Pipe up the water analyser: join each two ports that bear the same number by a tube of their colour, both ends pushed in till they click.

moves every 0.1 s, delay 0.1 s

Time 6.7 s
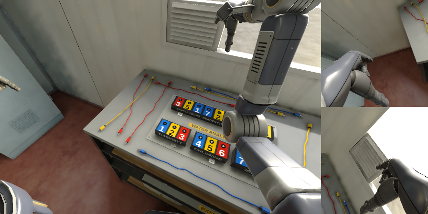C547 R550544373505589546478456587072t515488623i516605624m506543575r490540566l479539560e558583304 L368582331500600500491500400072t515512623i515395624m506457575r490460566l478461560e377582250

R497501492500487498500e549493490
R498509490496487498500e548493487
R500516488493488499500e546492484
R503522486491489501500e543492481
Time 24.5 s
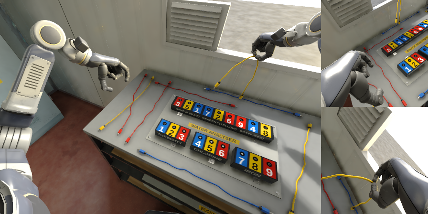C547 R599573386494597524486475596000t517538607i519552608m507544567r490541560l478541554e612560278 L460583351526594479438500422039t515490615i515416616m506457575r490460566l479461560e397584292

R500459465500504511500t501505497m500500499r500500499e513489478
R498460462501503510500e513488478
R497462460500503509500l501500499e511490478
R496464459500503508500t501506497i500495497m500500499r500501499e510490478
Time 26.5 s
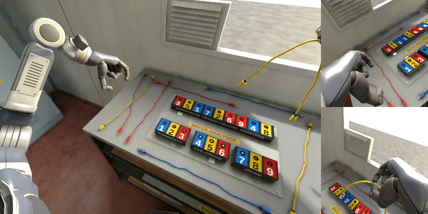C547 R590535331458585530515473595000t517538608i519552609m507544566r490542559l479540553e627557241 L460582351526594479438500422039t515490615i515416616m506457575r490460566l479461560e397583293

hold
hold
L499499499
hold
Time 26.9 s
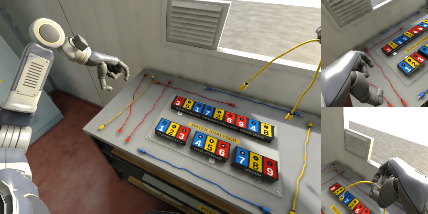C547 R590535331458585530515473595000t517538608i519552609m507544567r490542559l478540554e627557241 L460582351526594479438500422039t515490615i515416616m506457575r490460566l479461560e397583292

hold
hold
hold
B500500499
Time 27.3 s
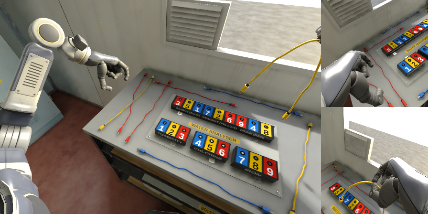C547 R590535331458585530515473595000t517538608i519552609m507544567r490542559l478540554e627557241 L460582351526594479438500422039t515490615i515416616m506457575r490460566l479461560e397583292

B501499490
B501497474
B502496457
B503495444
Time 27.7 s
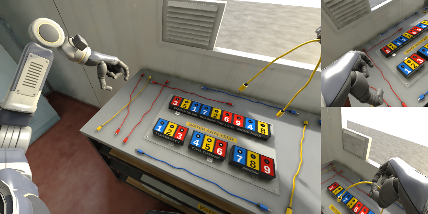C547 R590535331458585530514473595000t517538608i519552609m507544567r490542559l478540554e628557241 L460582351527594479438500422039t515490615i515416616m506457575r490460566l479461560e397583292

B503494437
B503493435
B503493438
B502495446
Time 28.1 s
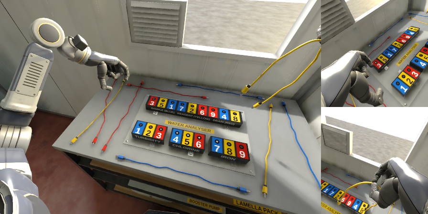C547 R590535331458585530515473595000t517538607i519552609m507544567r490542559l478540554e628557238 L460582351527594479438500422039t515490615i515416616m506457575r490460566l479461560e399583295

B501496459
R497499498500500500500 B501498475
hold
hold
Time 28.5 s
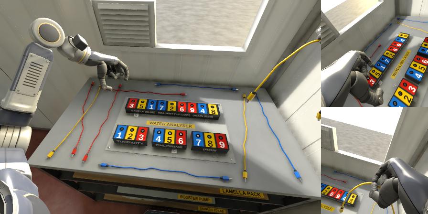C547 R590535331457585530515473595000t517538607i519552609m507544567r490542559l478540554e626557241 L460582351526594479438500422039t515490615i515416616m506457575r490460566l479461560e396583293

hold
hold
hold
hold
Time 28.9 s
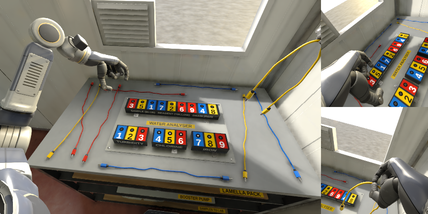C547 R590535331457585530515474595000t517538607i519552609m507544567r490542559l478540554e627557241 L460582351526594479438500422039t515490615i515416616m506457575r490460566l479461560e397583292

hold
hold
hold
hold
